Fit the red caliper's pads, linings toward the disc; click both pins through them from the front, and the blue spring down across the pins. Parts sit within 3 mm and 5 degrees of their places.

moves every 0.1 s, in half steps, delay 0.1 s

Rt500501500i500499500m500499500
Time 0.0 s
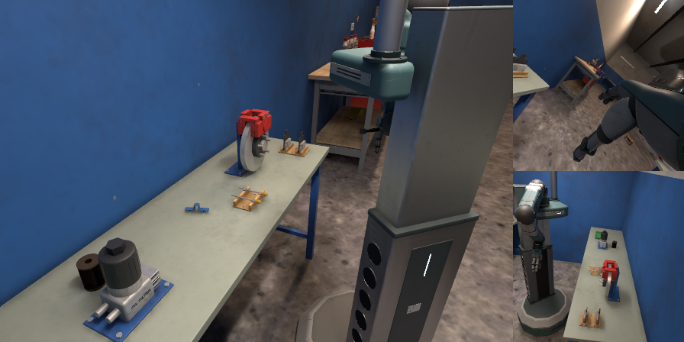C528 R614615536510588546529453583096t515488623i521606624m504606625e622519547

R494498500497498503500t500512501i500488501m500488500
R481494501493498511500t500512501i500486501
R468492502487496519500t500514501i500487500m500488500
R458490504482496524500t500512500i500488500m500488500
R453488505479496528500t500512500i500488500m500488500
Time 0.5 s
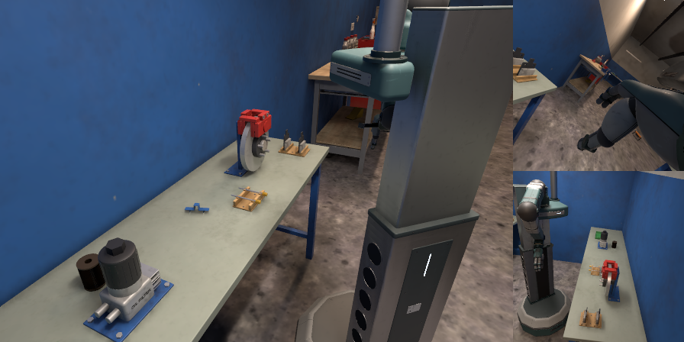C528 R608613536498592538532464588069t515505625i521587625m504590625e616511550

R453486507477498527500t500512500i500488500m500488500
R453488507475500527500t500511500i500488500m500488500
R453488505473502526500t500510500i500488500m500488500
R453488505471504524500t500509500i500495500m500488500
R455488505470504521500t500509500i500495500m500495500
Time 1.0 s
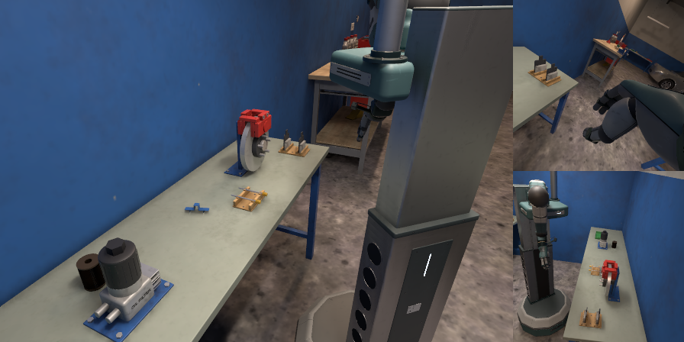C528 R594610537475595516538495592034t515521625i521570625m504571626e602490551

R455490505468506519500t500503500m500496500
R455490507469508517500i500499500m500499500
R455490507467510515500t501507498i500495499m500495499
R455490505466512512500t500502500i500499500m500499500
R455492505467512510500t500508498i500495499m500497499
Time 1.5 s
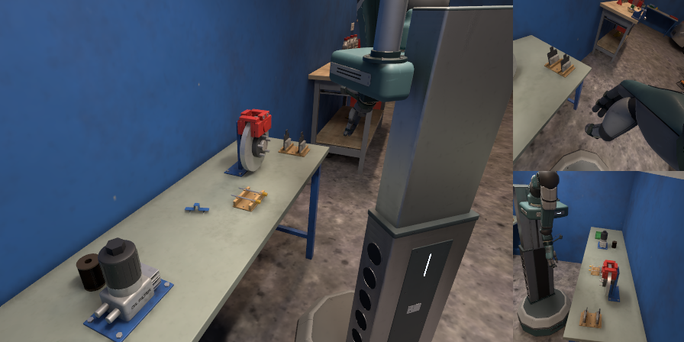C528 R582608537460591491544528585021t516529624i521565625m504565625e589470546

R456492503465514508500t499499500i500501500m500501500
R455490505466514504500
R453490505467514502500t500496501
R454492503466516498500t500498501
R456492503466516496500
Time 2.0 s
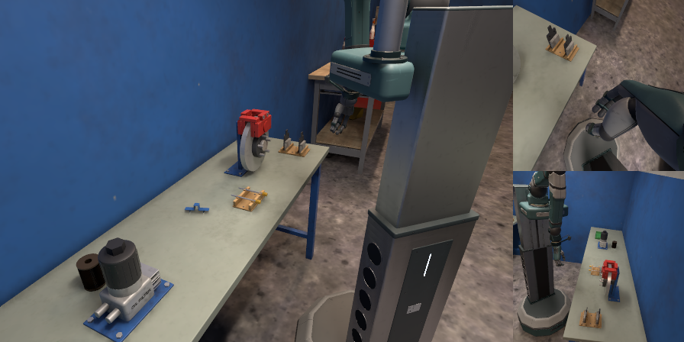C528 R569605538454583469554553565024t515527624i521566625m504566625e579458539

R455492505467516492500
R453492505469518490500
R454490503470518486500
R454490501471516484500
R456490503471516482500
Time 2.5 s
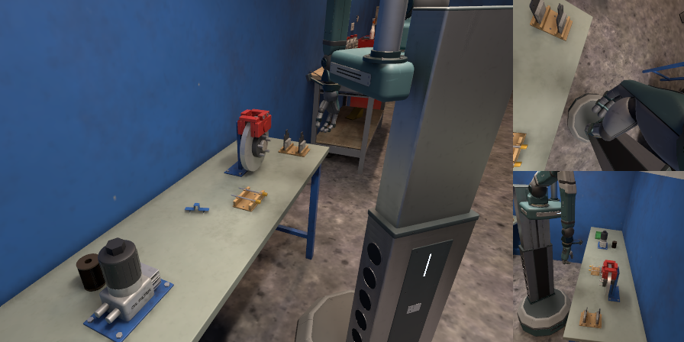C528 R556602538456577454569562538024t515527624i521566625m504566625e568457534

R456490503474516479500
R454490503475516477500
R454492503477514476500
R453492505480514474500
R453490505480514472500
